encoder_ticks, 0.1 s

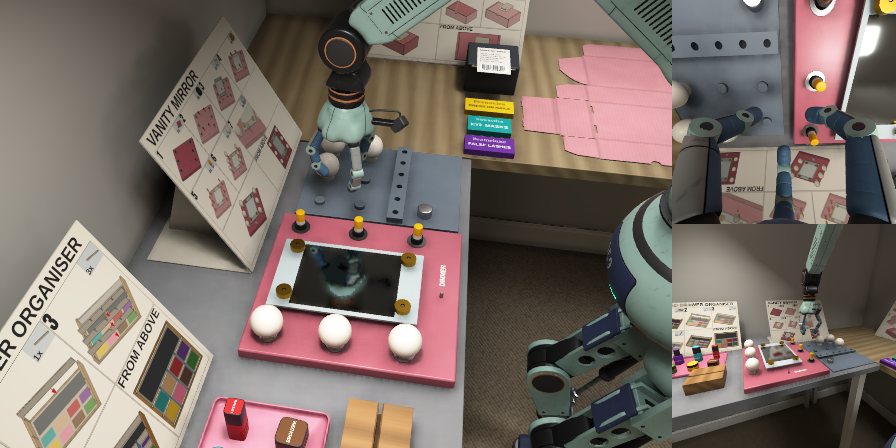R joints 7 37 89 1 46 -66, 539 -71 119, 0 0 -100, 53 85 0, 56, tips 0 -36 147, 31 18 146, -31 18 146. Torso joints 277. Base. Camera 407 822 841, 12 -72 -68, -99 -17 1
2130,2471,3056,2063,2576,1297,56,0,-36,147,31,18,146,-31,18,146,277,0,0,2048

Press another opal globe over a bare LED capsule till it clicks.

2179,2525,2974,2067,2601,1248,57,0,-37,147,31,18,146,-31,18,147,277,0,0,2048
